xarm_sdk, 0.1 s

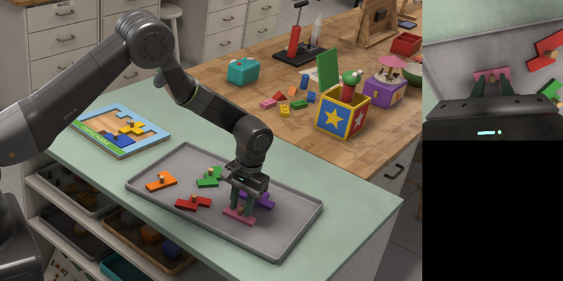R 691 -94 38, -1 0 -100, -38 92 0, 33. Base. Camera -29 -978 919, 48 71 -52, 86 -50 11
arm.set_servo_cartesian([691.4, -94.1, 38.2, 179.8, -0.4, -157.5])
arm.set_gripper_position(253)
base.move(0.0, 0.0, 0.0)

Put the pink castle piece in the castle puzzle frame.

arm.set_servo_cartesian([692.2, -94.2, 38.4, 180.2, -0.3, -157.5])
arm.set_gripper_position(0)
base.move(-0.2, 0.0, 0.0)
